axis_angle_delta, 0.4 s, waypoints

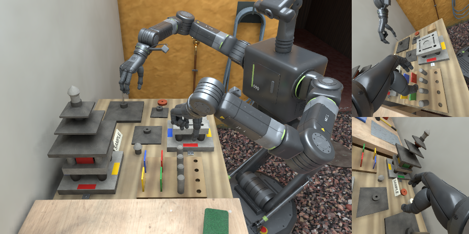R 587 -233 193, 17 11 -98, 86 48 20, 63, tips 15 8 124, 24 86 125, 6 86 125, -10 40 66, -22 39 60. L 525 130 198, -1 -4 -100, 2 100 -4, 48, tips 15 -15 124, 24 -79 126, 6 -78 126, -10 -40 66, -21 -39 59. Base. Camera 857 695 700, -37 -74 -56, -89 45 0

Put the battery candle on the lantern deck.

right position: 12.1 -5.7 -7.1; rotation: -0.17 0.38 -0.91 20.0; gripper: 6.3; thumb: 0.0 0.0 0.0; index: 0.0 0.0 0.0; middle: 0.0 0.0 0.0; ring: 0.0 0.0 0.1; little: 0.0 0.0 -0.1
left position: 1.1 1.8 -0.3; rotation: 0.77 -0.02 0.63 3.1; gripper: 4.8; thumb: 0.0 0.0 0.0; index: -0.1 0.0 0.0; middle: 0.0 -0.1 0.0; ring: 0.0 0.0 0.0; little: 0.0 0.1 0.0
base: 0.0 0.0 0.0
